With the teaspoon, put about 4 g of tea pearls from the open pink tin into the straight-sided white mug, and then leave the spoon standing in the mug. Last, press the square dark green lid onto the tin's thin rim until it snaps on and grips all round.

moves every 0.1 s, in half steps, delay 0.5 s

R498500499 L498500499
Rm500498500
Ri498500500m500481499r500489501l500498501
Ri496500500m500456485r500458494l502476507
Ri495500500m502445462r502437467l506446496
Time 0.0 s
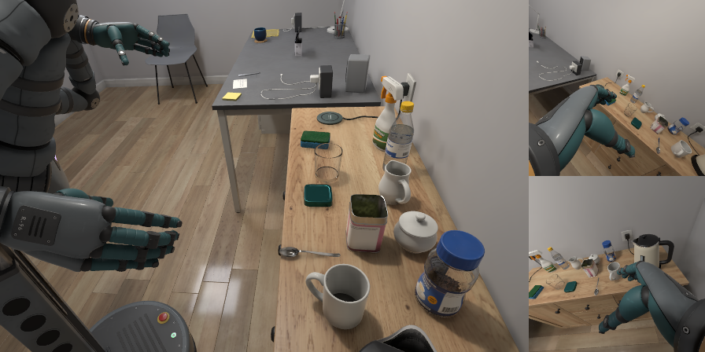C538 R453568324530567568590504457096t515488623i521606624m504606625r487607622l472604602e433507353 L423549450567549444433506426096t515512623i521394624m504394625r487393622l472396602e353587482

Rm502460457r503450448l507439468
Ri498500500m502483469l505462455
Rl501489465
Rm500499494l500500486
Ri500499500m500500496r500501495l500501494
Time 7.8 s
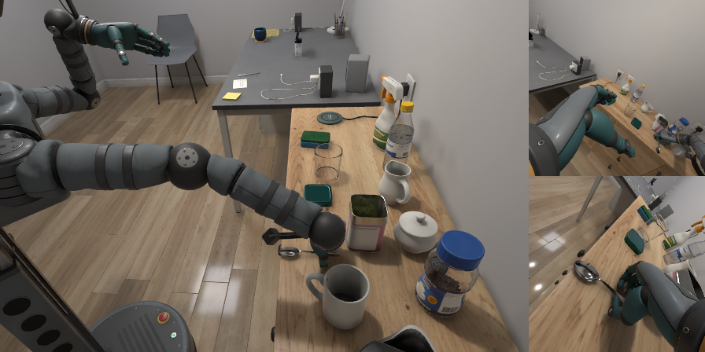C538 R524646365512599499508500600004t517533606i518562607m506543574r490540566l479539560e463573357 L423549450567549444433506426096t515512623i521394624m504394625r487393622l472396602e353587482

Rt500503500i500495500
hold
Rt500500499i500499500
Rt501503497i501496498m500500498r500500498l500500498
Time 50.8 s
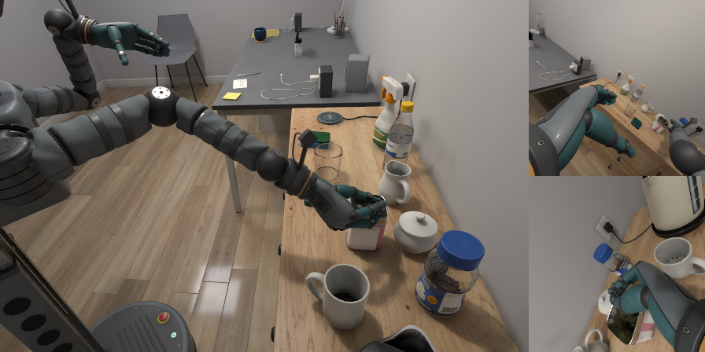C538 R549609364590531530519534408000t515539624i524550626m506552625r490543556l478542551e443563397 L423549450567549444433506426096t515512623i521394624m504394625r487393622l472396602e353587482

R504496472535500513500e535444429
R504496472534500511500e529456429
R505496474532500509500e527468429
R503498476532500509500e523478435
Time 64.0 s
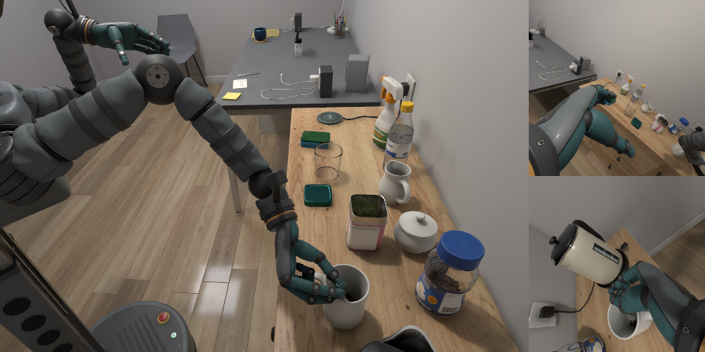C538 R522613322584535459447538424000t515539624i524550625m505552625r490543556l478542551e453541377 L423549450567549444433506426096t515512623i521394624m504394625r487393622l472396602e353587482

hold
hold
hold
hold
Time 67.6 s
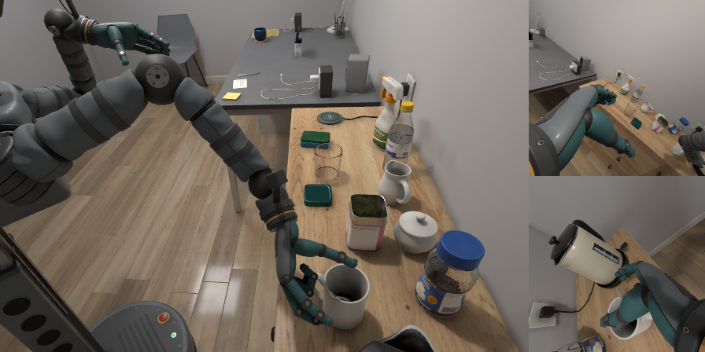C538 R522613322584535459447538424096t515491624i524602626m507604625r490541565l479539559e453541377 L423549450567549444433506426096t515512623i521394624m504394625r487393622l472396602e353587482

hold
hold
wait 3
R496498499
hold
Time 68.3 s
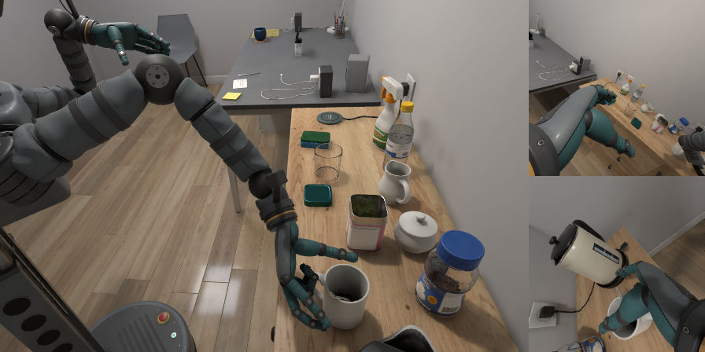C538 R522613322584535459447538424096t515488623i524602626m507607625r490540566l479539559e453541377 L423549450567549444433506426096t515512623i521394624m504394625r487393622l472396602e353587482

hold
R496496501
R492492502
R485482506
R474466512
R470448517
R471432527
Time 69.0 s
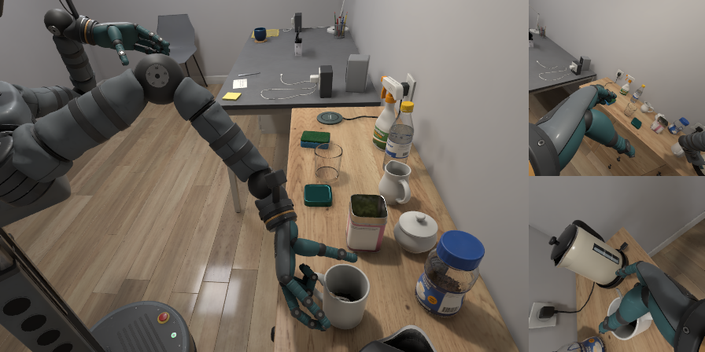C538 R522613322584535459447538424096t515488623i524602626m507607625r490540566l479539559e453541377 L423549450567549444433506426096t515512623i521394624m504394625r487393622l472396602e353587482

R475428535498498501500e456450515
R482432539494496500500e457464523
R495448539488488501500e467484529
R506472536478480502500e480508533
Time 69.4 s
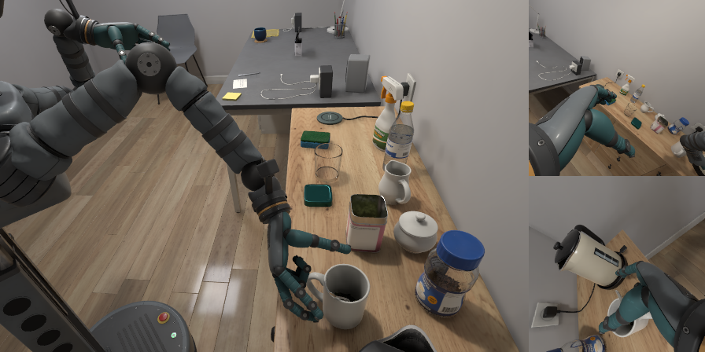C538 R517604325584535459447538424096t515488623i524602626m507607625r490540566l479539559e448534379 L423549450567549444433506426096t515512623i521394624m504394625r487393622l472396602e353587482

R515488531471474502500e491524534
R519498530468470503500e496530530
R519500528468468503500e499530525
R519500528468468503500e500528523
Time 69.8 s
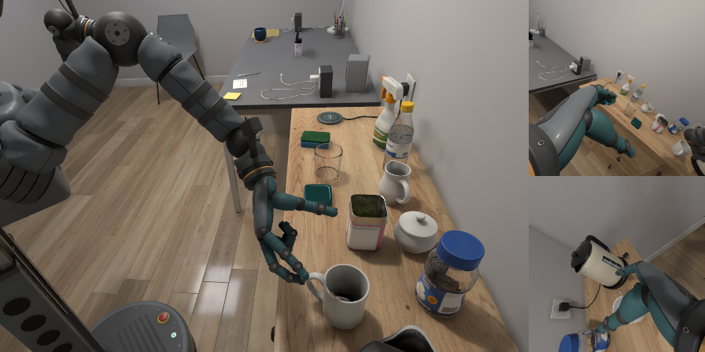C538 R514592333586534461450534420096t515488623i524602626m507607625r490540566l479539559e439525383 L423549450567549444433506426096t515512623i521394624m504394625r487393622l472396602e353587481

R519498528467468501500e503526518
R519498528467468501500e505524511
R521498527468468503500e508522506
R521498527468468503500e509520503
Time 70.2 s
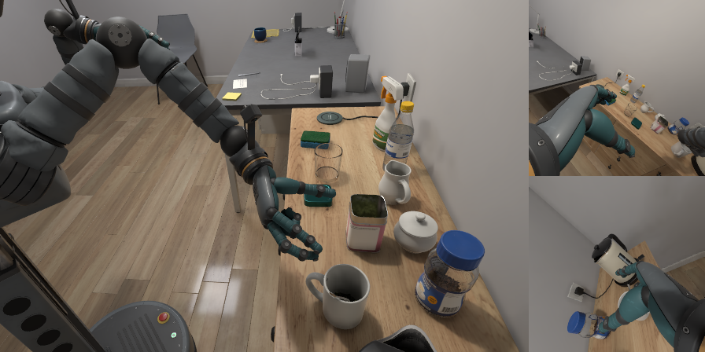C538 R518590341592528473469513406096t515488623i524602625m507607625r490540566l479539559e437530390 L423549450567549444433506426096t515512623i521394624m504394625r487393622l472396602e353587482

R520498525468468503500e514518498
R521498527468468503500e515512494
R521496527468468503500e518512491
R521498527468468503500e519510486
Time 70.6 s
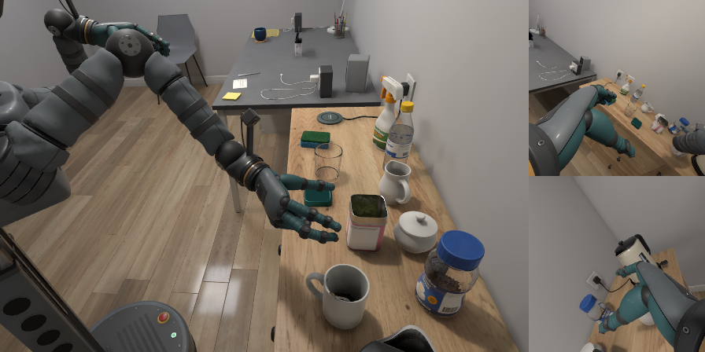C538 R523590348596526490493488401096t515488623i524602625m507607625r490540566l479539559e438535393 L423549450567549444433506426096t515512623i521394624m504394625r487393622l472396602e353587482

R521496527468468503500e521506479
R521498529468468503500e522504477
R523496529468468503500e521504479
R523496529468468503500e516512489
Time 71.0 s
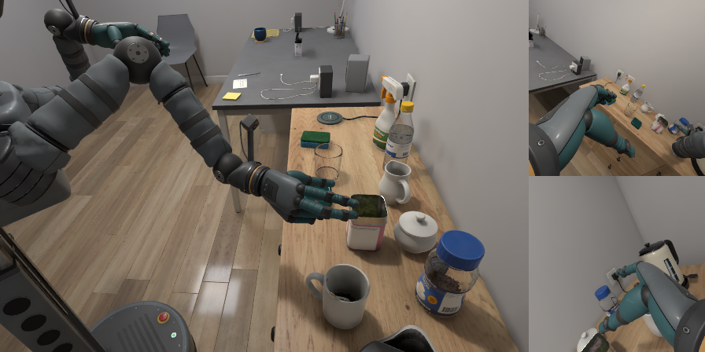C538 R529590356595529508520461410096t515488623i524602625m507607625r490540566l479539559e441538391 L423549450567549444433506426096t515512623i521394624m504394625r487393622l472396602e353587482

R521494529467468501500e511516495
R521494529468468503500e508518500
R521494527468468503500e507522504
R521496527470468503500
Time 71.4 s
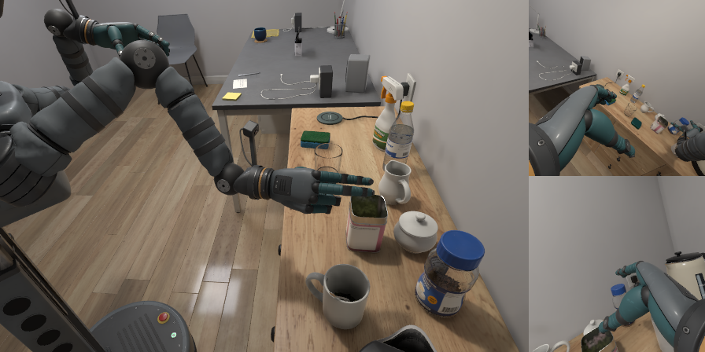C538 R533590362592534521538444427096t515488623i524602625m507607625r490540566l479539559e445538387 L423549450567549444433506426096t515512623i521394624m504394625r487393622l472396602e353587482

R518496524473474502500
R511496516480482502500i500503499
R505496509488490501500
R501498504
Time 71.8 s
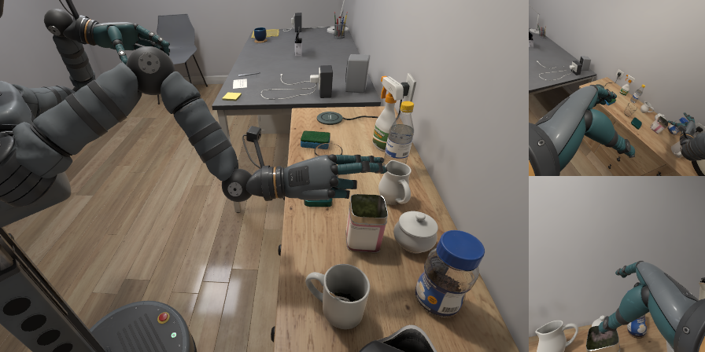C538 R538589369584543533555430454096t515488623i524603625m507607625r490540566l479539559e447542387 L423549450567549444433506426096t515512623i521394624m504394625r487393622l472396602e353587482

hold
hold
hold
hold
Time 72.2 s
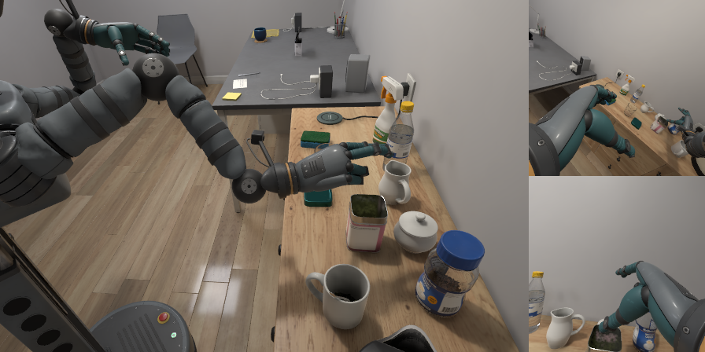C538 R541589373577550538561425475096t515488623i524604625m507607625r490540566l479539559e448544386 L423549450567549444433506426096t515512623i521394624m504394625r487393622l472396602e353587482

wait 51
R498498499
R499496496500498500500
R502492493501498498500
R505488488501496498500e506514498
R509486487502494499500e505522503
R511480486502494499500e507524502
R513476486501492498500e507526502
